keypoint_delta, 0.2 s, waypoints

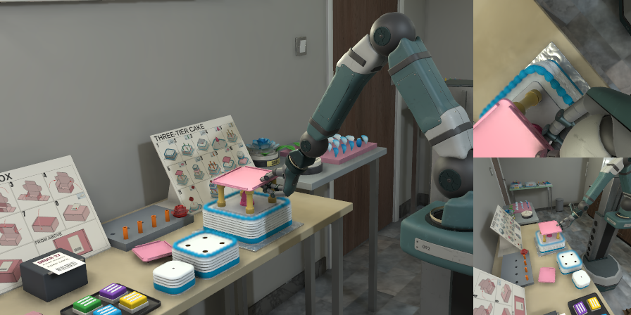R 60 488 1574, -78 17 60, 22 97 1, 0, tips 15 38 124, 23 53 125, 6 52 125. Base. Camera 1413, -1 25 97, 100 5 0

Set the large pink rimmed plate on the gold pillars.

R501500503500500500499500500t501513495i498491496m499494497 B500500500
